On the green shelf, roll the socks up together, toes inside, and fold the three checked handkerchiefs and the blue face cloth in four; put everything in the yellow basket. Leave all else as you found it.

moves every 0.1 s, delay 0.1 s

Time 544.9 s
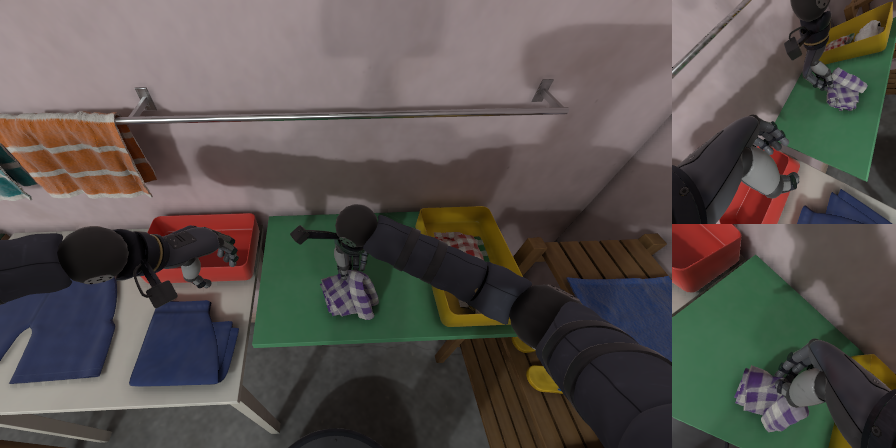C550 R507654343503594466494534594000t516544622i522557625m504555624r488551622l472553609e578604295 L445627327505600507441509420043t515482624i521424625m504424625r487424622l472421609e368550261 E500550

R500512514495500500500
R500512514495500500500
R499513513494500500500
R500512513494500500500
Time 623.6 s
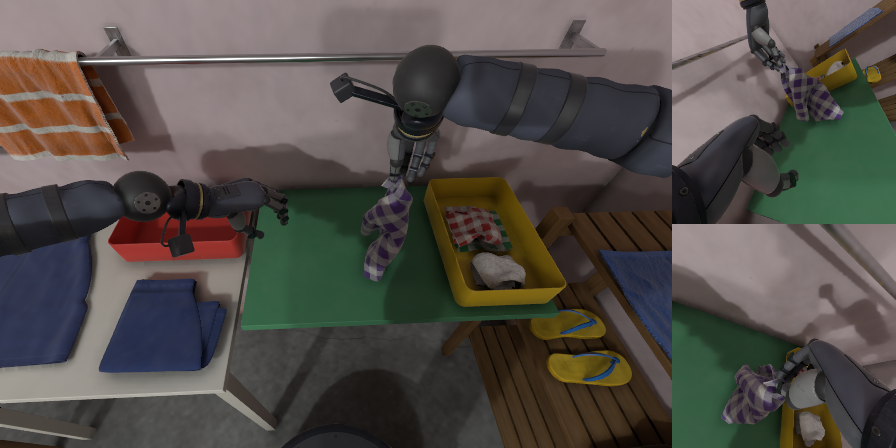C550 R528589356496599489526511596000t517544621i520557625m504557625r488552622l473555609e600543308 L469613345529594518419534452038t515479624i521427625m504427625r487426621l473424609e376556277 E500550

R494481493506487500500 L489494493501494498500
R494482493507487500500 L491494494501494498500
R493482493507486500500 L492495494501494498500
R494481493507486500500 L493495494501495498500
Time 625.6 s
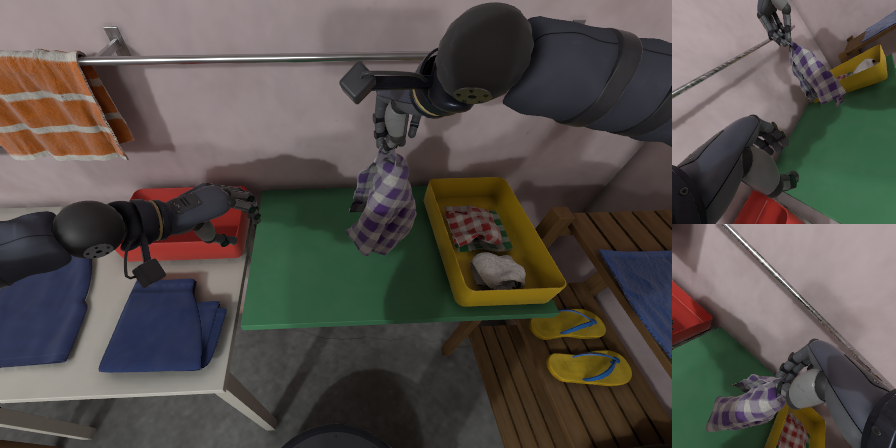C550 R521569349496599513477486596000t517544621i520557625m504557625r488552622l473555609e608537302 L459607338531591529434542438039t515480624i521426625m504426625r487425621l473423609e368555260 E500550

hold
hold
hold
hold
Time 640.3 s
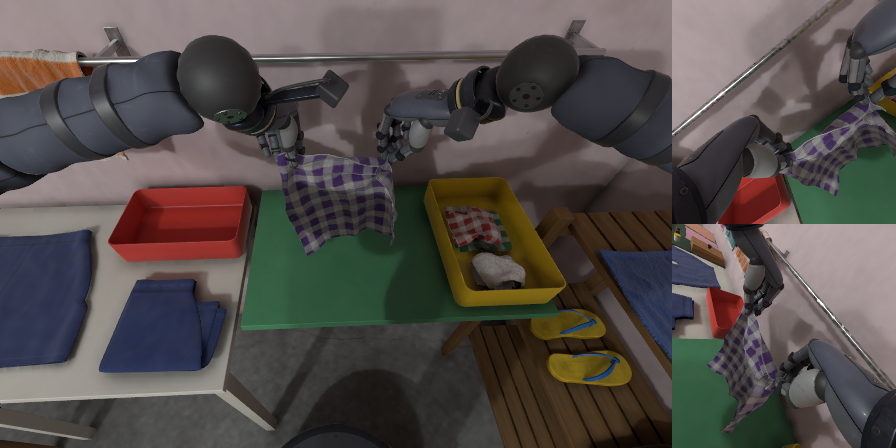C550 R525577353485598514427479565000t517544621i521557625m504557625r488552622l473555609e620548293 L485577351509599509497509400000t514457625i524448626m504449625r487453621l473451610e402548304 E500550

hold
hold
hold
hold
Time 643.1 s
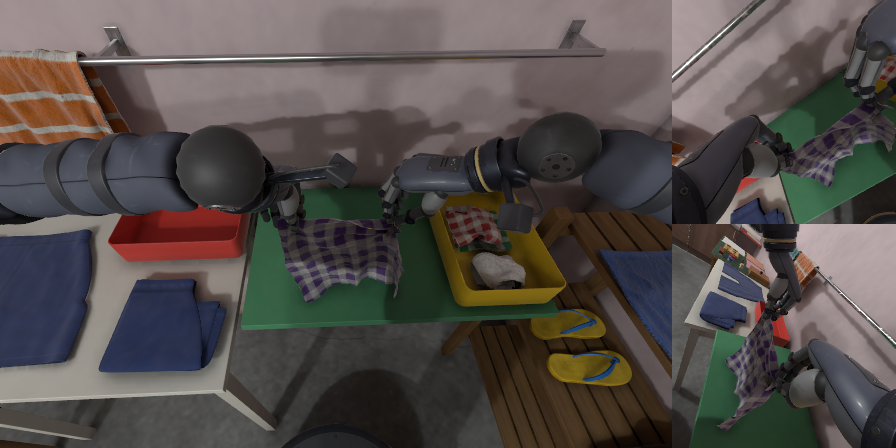C550 R527591331481598509411479540000t517544621i521557625m504557625r488552622l473555609e629554281 L486591328509600499500499400000t515457625i524448626m504449625r487453621l473451610e401554304 E500550

R499517513500498500500e496503506 L499517513496500500500
R500517514500498500500e494505507 L499517514496500500500
R500517513501498500500e496507505 L499517514496501500500
R500517513500498500500 L499517513496501500500
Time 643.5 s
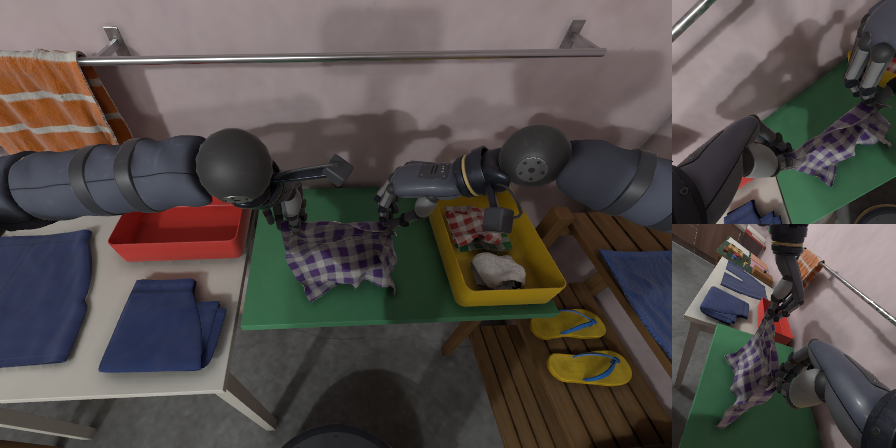C550 R527599336481598508410479537000t517544621i521557625m504557625r488552622l473555609e627557284 L485599334509599492500492400000t515457625i524448626m504449625r487453621l473451610e401558303 E500550

R499516514500498500500 L499516514496500500500
R499516514 L499517514496500500500i495514494
R500516514500499500500 L499516514497500500500
R500516514 L499515514497500500500
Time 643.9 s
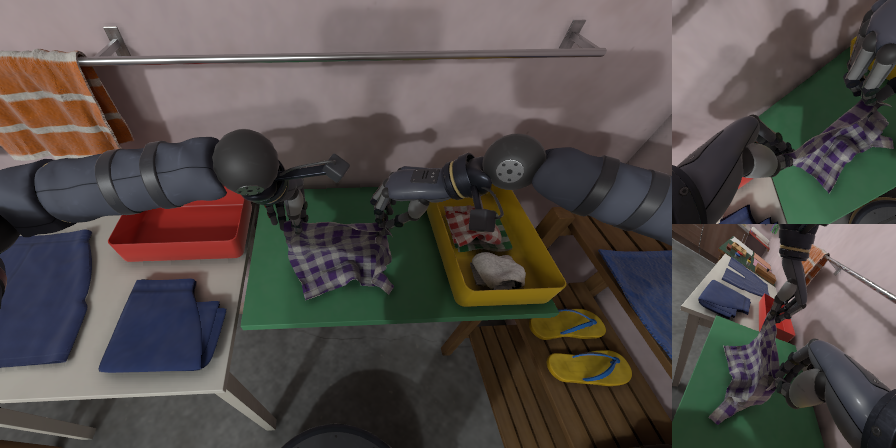C550 R526606342481598507409479535000t517544621i521557625m504557625r488552622l473555609e624561287 L485606340509599486499486401000t514457625i523448626m504449625r487453621l473451610e401561303 E500550

R500515514501499500500 L500516515497500500500
R499515514 L499516515497500500500
R499515515500499500500 L499515515497500500500i500516494
R499516515 L499515515497500500500
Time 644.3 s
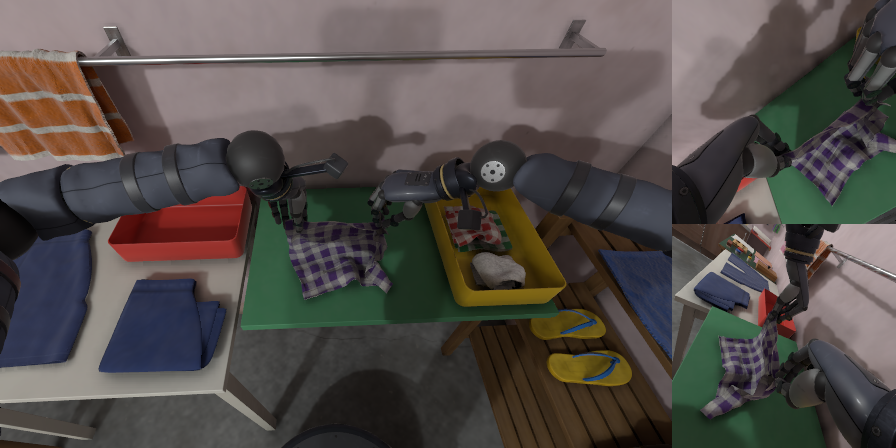C550 R526613348480598507408479533000t517544621i521558625m504557625r488552622l473555609e620565290 L485613346509598481499481402000t512456625i520447626m504449626r487453621l473451610e403564304 E500550

R500516515 L499516515498501500500
R500516514500499500500 L499516515498501500500
R500515514 L499515515497500500500
R499515515 L499515516497500500500
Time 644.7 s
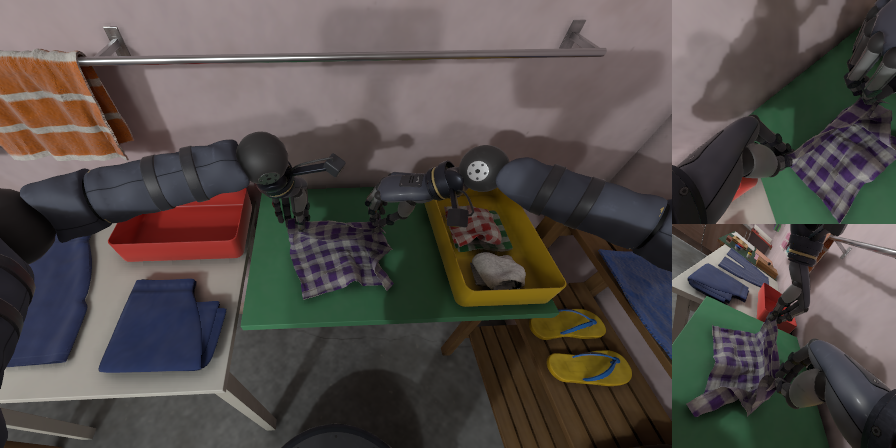C550 R526620355480598506408479532000t517544621i521558625m504557625r488552622l473555609e616569293 L484621353508597476498476403000t514456625i524448626m504448626r487453621l473451610e406567305 E500550

R499514516 L499514516498500500500
R500514516e489505508 L499514516498500500500e508502504
R500515515 L499515516498500500500
R499514515 L499514516498500500500
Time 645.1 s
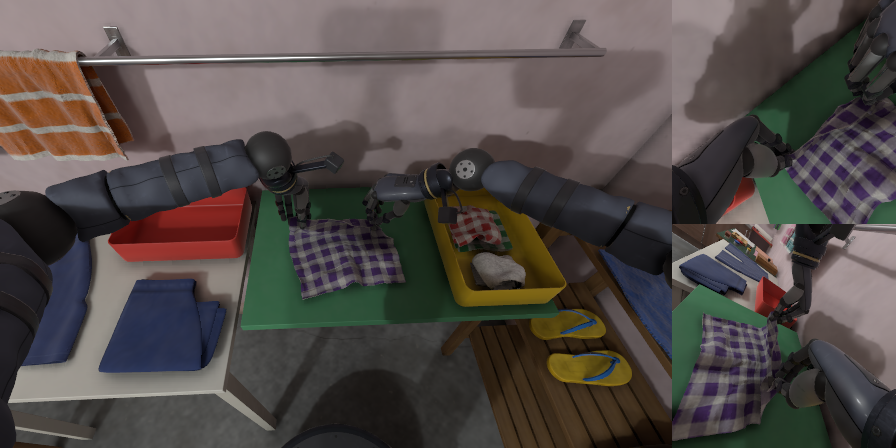C550 R525627362480598506407479532000t517544621i521558625m504557625r488552622l473555609e611573296 L484627360508596472498472404000t514456625i524448626m504448626r487453621l473451610e410569306 E500550

R499514515 L499514516497500500500
R499514516 L499514516497500500500
R499514516 L499513516
R500511516 L499512516499500500500
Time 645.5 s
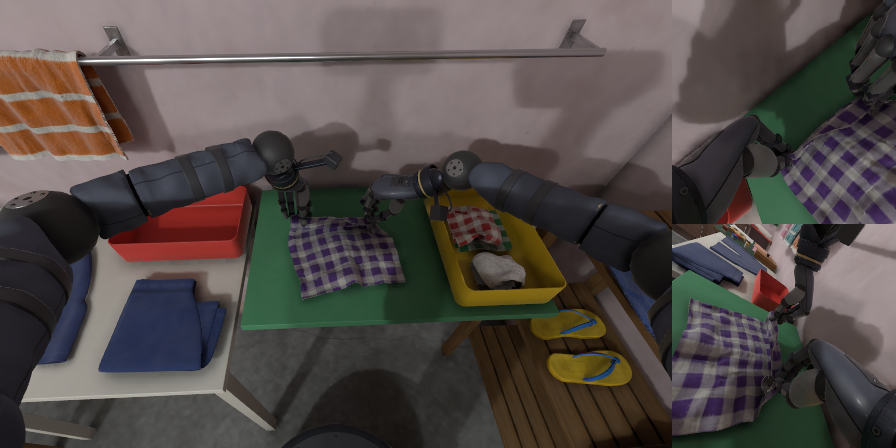C550 R525634369480598506407479532000t517544621i521557625m504557625r488552622l473555609e605577299 L483634367508594467498467406000t514456625i524448626m504448626r487453621l473451610e416572308 E500550

R500510515 L499510515
R499509515 L499509515501500500500
R499507516 L499508516502500500500
R500507516 L499507516502500500500
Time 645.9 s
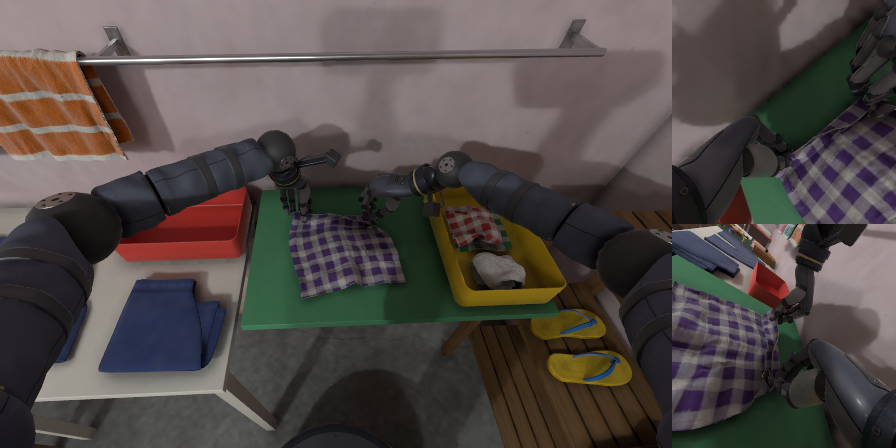C550 R524638376480598506408479532000t517544621i521557625m504557625r488552622l473555609e598580302 L483638374508594466498467406000t514456625i524448626m504448626r487453621l473451610e421574310 E500550

R500507515 L499506515502500500500
R500505512501500499500 L499505512
R499503509 L499503508501500500500
L500501504
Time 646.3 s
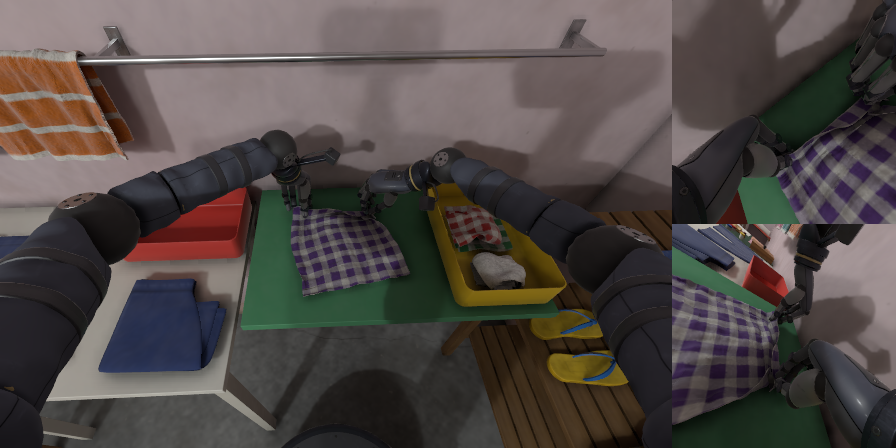C550 R524641382480598507407479532000t517544621i521558625m504557625r488552622l473555609e591582305 L482641380508595468497468405000t514456625i524448626m504448626r487453621l473451610e426575311 E500550

R500500501
hold
hold
R501500500t500511496 L499500500501500500500
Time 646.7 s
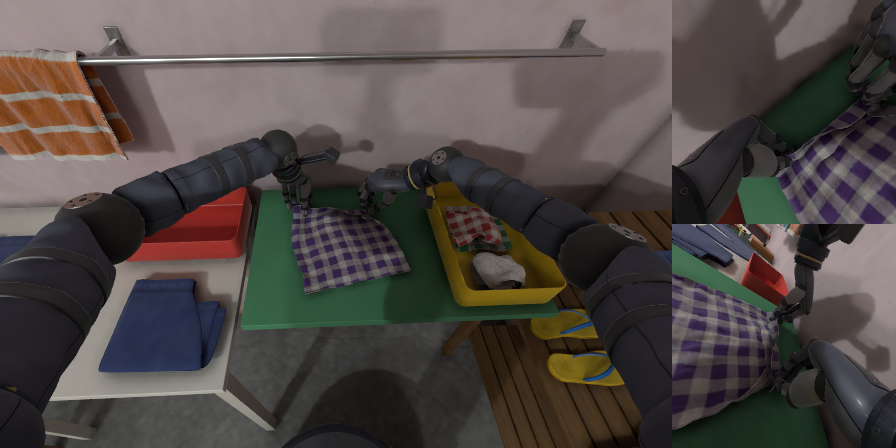C550 R524642383481598507407480532000t517544621i521557625m504557625r488552622l473555609e590582306 L482642381508595469497469405000t514456625i524448626m504448626r487453621l473451610e427575311 E500550

R501500500499500499500t500510496i500490496 L499500501503500500500t503484494i497511496m500506497r500498500l499499500
R501499499499500498500t499506498i500492497m500497498r500502500l500501500 L500500502504499500500t502498498i498499500m500498499r500492500l499493500
R502499499499500497500t498495501i500499499m500501500r500506500l500506500 L500499502504499500500t502502499i498499499m500499499r500494500l499494500
R502499499499500497500t498489503i500503500m500503500r500508500l499508500 L500499502504499500500t502511499i499491499m500491499r500491500l500489500
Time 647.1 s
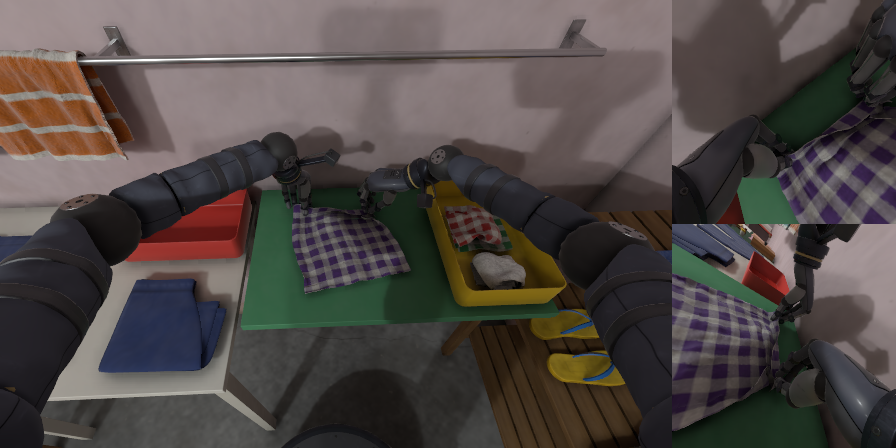C550 R524641383483598506407482532000t517544622i521558625m504558625r488553622l473555609e590582306 L482642382508596473498473404000t513458624i522448626m504447626r487449621l472447609e426575311 E500550

R502499499499500497500t498487503i500504500m500504500r500508500l500506500 L500500502504499500500t503505500i499495499m500497500r500497500l500497500
R501499499499500497500t499488502i500507501m500506500r500507500l500507500 L500500502504500500500t502511500i499490497m500491500r500491500l500492500e496498499
R501499500499499497500t500494500i500504500m500503500 L500500502505500500500t500504500i499495499m500497500r500495500l500496500e495497499
R501498499499499497500t500495500i500505500m500505500r500505500l500506500 L500499502505500500500t499506500i500492500m500493500r500492500l500493500
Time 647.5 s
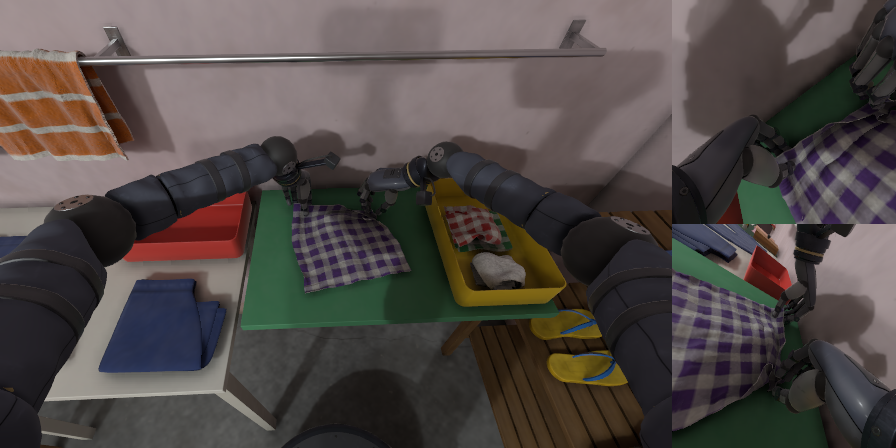C550 R525641383487599504406487532017t515531625i521563626m504563625r488563622l472564610e590580307 L482642383508598480499480402012t516467624i521441624m504440625r487441621l472439610e424575310 E500550

R502498499499500497500i500503500m500503500 L499499502504499499500t499504500i500495501r500495500l500494500
R502498499499500497500t500495500i500505500m500505500r500505500l500505500 L500499502503499500500t500504500i500495501m500495500r500495500l500494500
R502498499499500498500 L500499501503500500500t500504500i500496501m500496500r500496500l500495500
R502498499499500498500t500495500i500505500m500505500r500505500l500505500 L501498501504500500500t500504500m500497500r500496500
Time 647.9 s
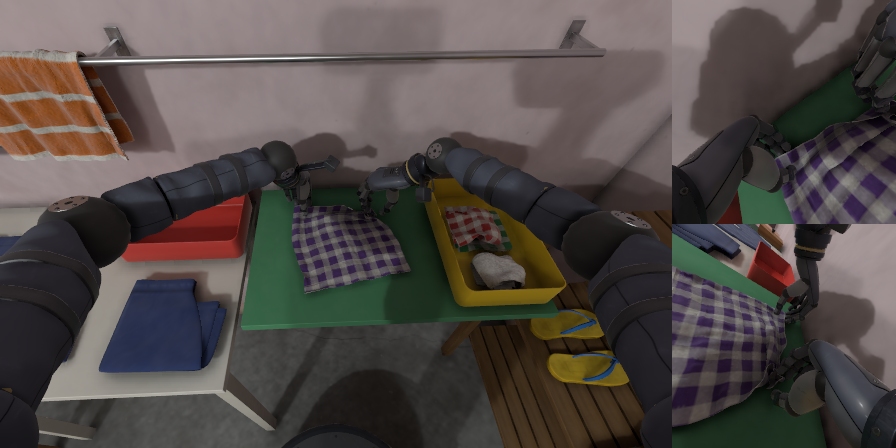C550 R527641382492600503405491532026t515526624i521568625m504568625r488568622l473570610e589578308 L482642385509599486500486401023t515472624i521434625m504434625r487434621l472431610e422575310 E500550

R503498499499500498500e502493502 L500498501504500500500t500504500i500497500m500497500r500496500l500497500
R502497499499500498500t500494500i500505500m500505500r500505500l500505500 L500498501503500500500
R502496499499500498500t500496500i500503500 L499497501503499500500t500503500i500497500m500497500r500497500l500497500
R502495498500500498500t500495500i500504500m500504500r500505500l500505500 L500495500503499500500
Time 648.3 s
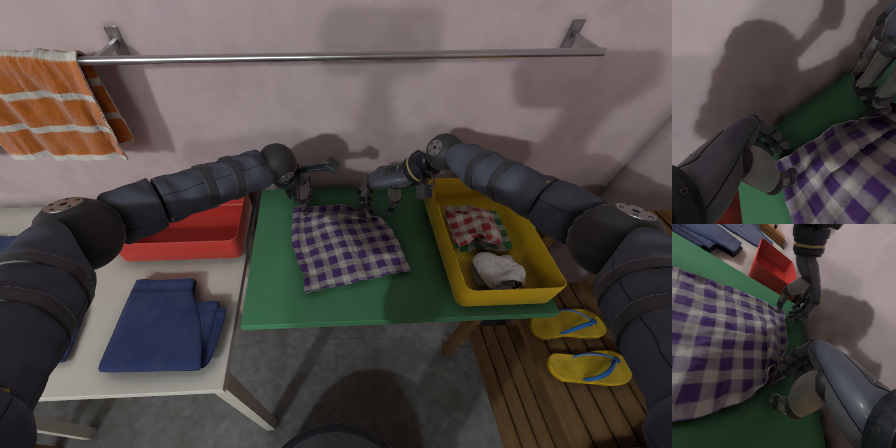C550 R528639382495600501405495532037t515521624i521573625m504573625r488573622l473575610e590576309 L482640385509599491500491400031t515476624i521430625m504430625r487429621l472428610e421575309 E500550

R502493498500501498500i500503500m500503500 L500494499503500500500t500503500i500497500m500497500r500497500l500497500
R502490498 L500491499502500500500
R501488497500502500500t500498500i500502500m500502500r500501500 L500488499502500500500t500503500i500497500m500497500r500498500l500497500
R501487496 L500487496502500500500
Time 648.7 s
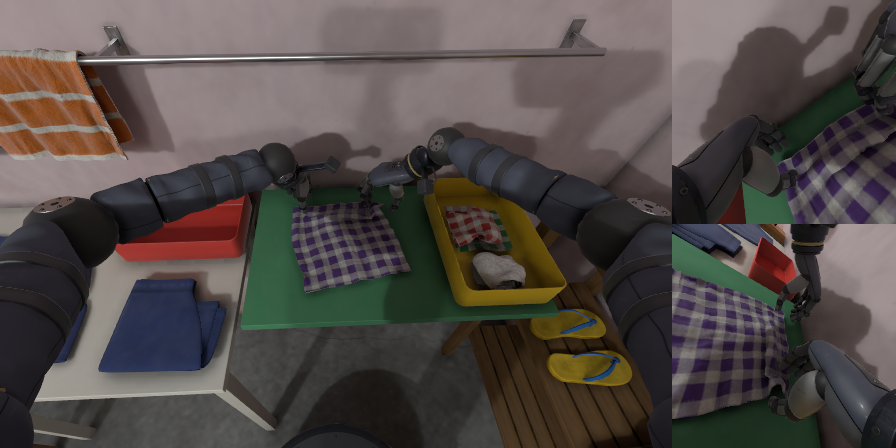C550 R529636381497600501406497533044t515517624i521576625m504576625r487577622l473579610e592573309 L482637385509599495501495400037t515479624i521427625m504427625r487426621l472425610e419575309 E500550

R502486494500503500500t501500500i499500500m501500500 L500487493502500500500i500499500r500499500
R504487492499507501500i500499500m500499500 L499487488502499500500
R506488490499512501500t500501500m501500500r500499500 L499488482
R507489487498514501500m500499500 L499489478501499499500e485494495
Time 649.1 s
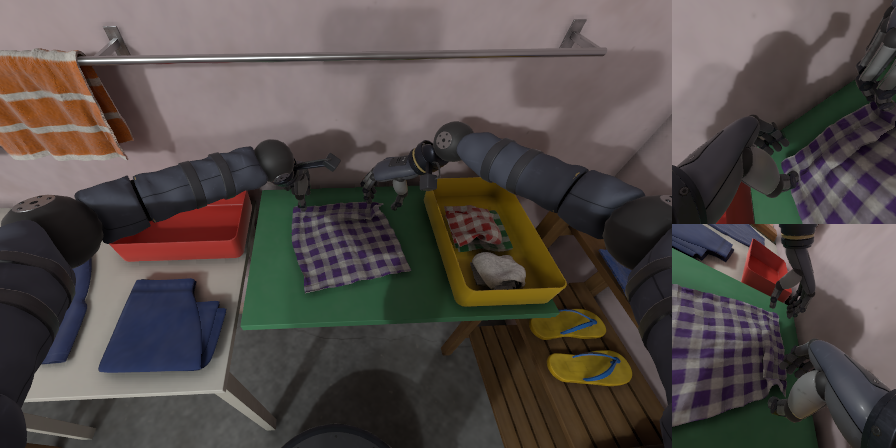C550 R530630378496600501409496541045t515517624i521577625m504577625r487577622l473579610e598570307 L482632381509600498501498400040t515480624i521426626m504425625r487425621l472423610e415573308 E500550

R507490486498515501500t500501500m500500501l500499500 L499488476501499499500
R508490486499515501500m500499500 L499489475501499500500
R508490485499515501500i500499500r500499500l500498500e520486488 L498489475502498500500
R508490485498515502500t500505499i500497499m500498499e518485489 L498489474
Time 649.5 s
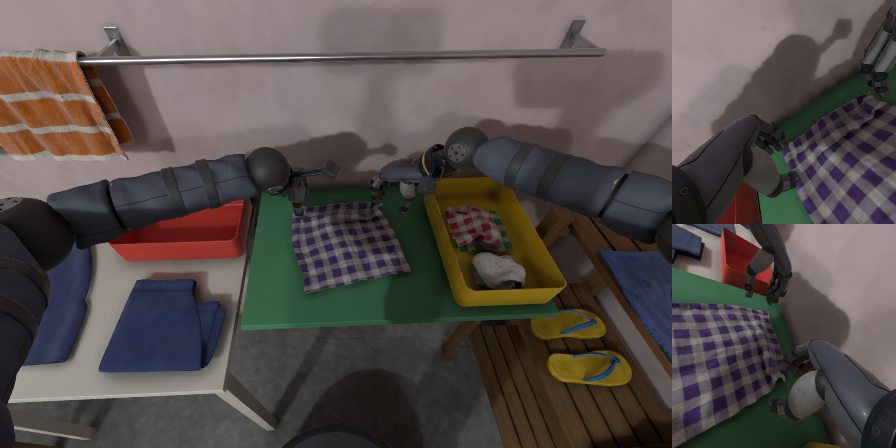C550 R533626372495600500421496561044t515518624i521576625m504576625r488577622l473579610e607565302 L482627371509600501503501400040t515480624i521426626m504425625r487425621l472423610e408571305 E500550

R507490486498515502500t500501500i500499500m499500500r500499500 L499489474501499500500
R507490486498515501500t500504500i500498500m500499500r500499500 L499489475501499500500
R508490486499514501500t500499500i500501500m500501500 L498489476501499499500
R507492489499512501500t500499500i499500500m500499500 L499491480501499499500
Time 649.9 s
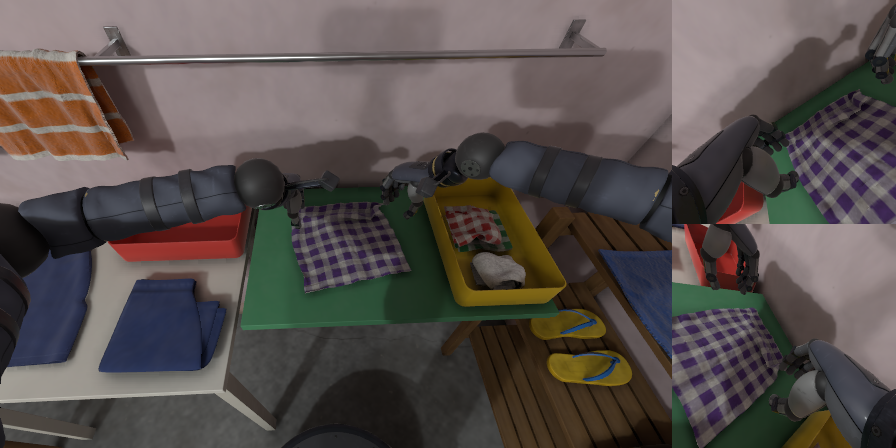C550 R537621366493600500436496577039t515521624i521574625m504575625r488575622l473577610e615559297 L481621360510599504505503400040t515480624i521426626m504425625r487425621l472423610e403570302 E500550

R504494492499509501500i500501500 L499494486
R502497497 L500497493
hold
hold
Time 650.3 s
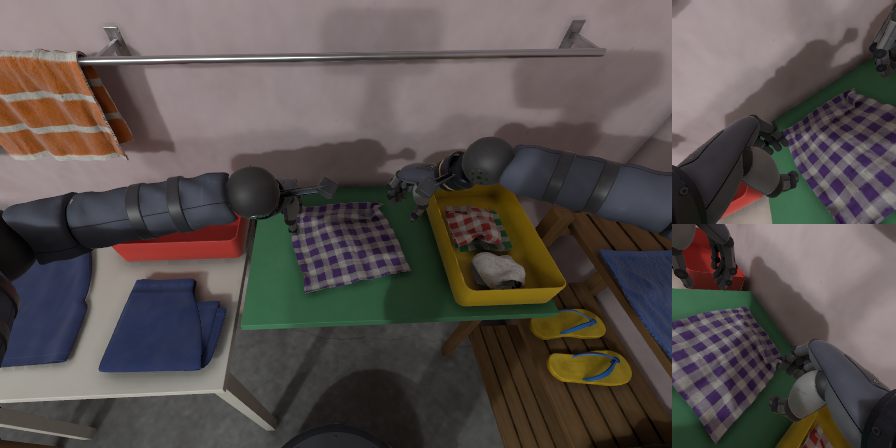C550 R538619363492600500445496583041t515519624i521575625m504575625r488575622l473577610e618558294 L481619354511599505506504400040t515480624i521426626m504425625r487425621l472423610e400570300 E500550

Ri500499500
R499500500500501500500i500500501r500501500
R496503502499503500500i500500501 L499500498
R493507506499504500500t500498500i500502500m500502500r500502500l500502500 L498501495
